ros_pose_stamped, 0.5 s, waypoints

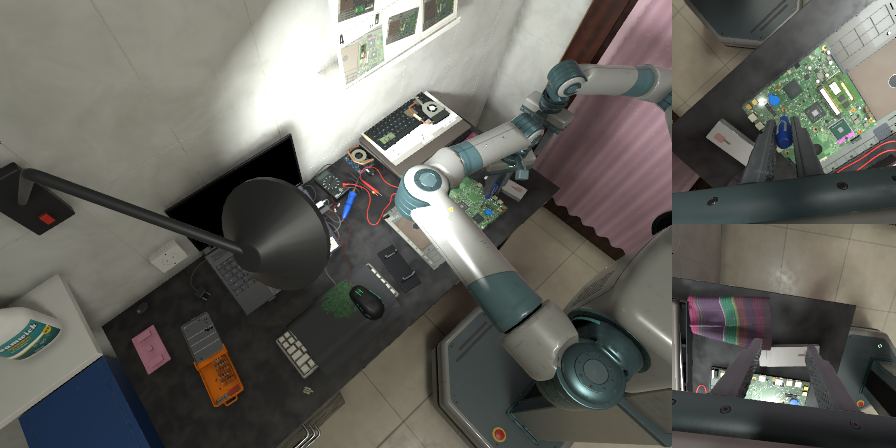R 497 -348 148, 0 0 -100, -100 1 0, 61. L 470 -159 119, 0 1 -100, 52 86 1, 19. Base. Camera 252 577 1131, 39 -27 -88, -65 -76 -5
right_pose: {position: {x: 0.4972, y: -0.3484, z: 0.1478}, orientation: {x: -0.704, y: 0.710, z: 0.002, w: 0.001}}
right_gripper: {position: 0.0605}
left_pose: {position: {x: 0.4704, y: -0.1587, z: 0.1189}, orientation: {x: -0.267, y: -0.964, z: -0.004, w: 0.003}}
left_gripper: {position: 0.0195}
base: {forward: 0.0000, left: 0.0000, turn_left: 0.000}

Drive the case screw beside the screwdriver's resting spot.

right_pose: {position: {x: 0.4972, y: -0.3486, z: 0.1476}, orientation: {x: -0.705, y: 0.709, z: 0.002, w: 0.002}}
left_pose: {position: {x: 0.4722, y: -0.1620, z: 0.1178}, orientation: {x: 0.339, y: -0.941, z: -0.002, w: 0.001}}
left_gripper: {position: 0.0000}
base: {forward: 0.0002, left: -0.0004, turn_left: 0.001}
